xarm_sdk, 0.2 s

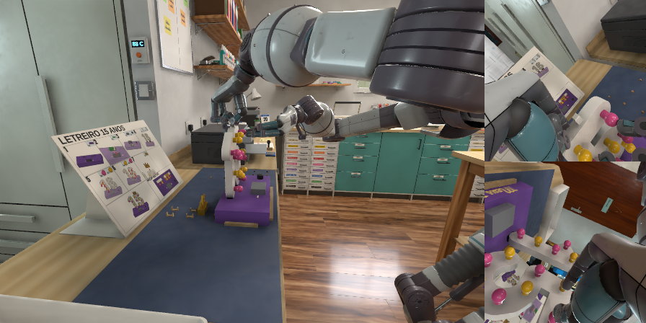R 750 -64 238, 98 8 -20, -8 100 -1, 13, tips 22 35 153, 23 82 155, 9 54 92. L 823 -22 251, 1 0 -100, -91 42 -1, 0, tips 30 -55 100, 25 -66 155, 8 -55 93. Base. Camera 683 716 354, 12 -96 -27, -99 -13 0
right.set_servo_cartesian([750.4, -63.6, 237.6, -178.1, 78.2, -173.5])
right.set_gripper_position(90)
right.move_thumb(21.7, 35.2, 153.0)
right.move_index(22.8, 82.2, 154.8)
right.move_middle(8.9, 54.1, 92.3)
left.set_servo_cartesian([822.8, -22.3, 250.9, -179.3, 0.3, -114.7])
left.set_gripper_position(0)
left.move_thumb(29.6, -55.0, 99.9)
left.move_index(24.7, -66.4, 155.5)
left.move_middle(8.1, -54.7, 93.2)
base.move(0.0, 0.0, 0.0)

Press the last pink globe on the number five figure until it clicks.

right.set_servo_cartesian([740.4, -64.0, 234.5, -178.1, 78.1, -172.9])
right.set_gripper_position(104)
right.move_thumb(20.8, 33.2, 153.6)
right.move_index(22.6, 82.2, 154.8)
right.move_middle(8.8, 54.2, 92.5)
left.set_servo_cartesian([821.1, -23.7, 249.2, -179.5, 0.2, -114.9])
left.move_thumb(29.6, -54.5, 99.2)
left.move_index(26.7, -54.1, 151.4)
left.move_middle(8.1, -54.7, 93.1)
